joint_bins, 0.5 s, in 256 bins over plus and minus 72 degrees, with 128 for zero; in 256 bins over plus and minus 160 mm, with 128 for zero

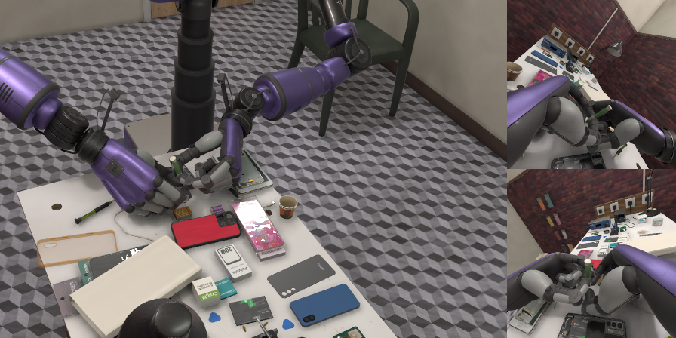R joints 81 75 -107 110 136 -7 0, 703 -352 40, 0 78 -63, 100 0 0, 1, tips 30 62 196, 31 102 198, 11 76 129, -17 70 115, -37 69 104. L joints 53 6 -81 90 -14 -33 145, 704 -370 83, 3 -96 -27, -100 -3 0, 0, tips 29 -64 195, 31 -97 198, 12 -79 110, -18 -76 98, -39 -73 89. Torso joints 398. Camera 1810 -852 1126, -65 42 -64, 48 87 8

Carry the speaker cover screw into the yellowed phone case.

128 128 128 128 128 128 128 0 128 128 128 128 128 128 128 128 128 128 128 128 128 128 128 129 126 128 128 130 126 127 1 128 128 128 128 128 128 128 128 128 128 128 128 128 128 128 128
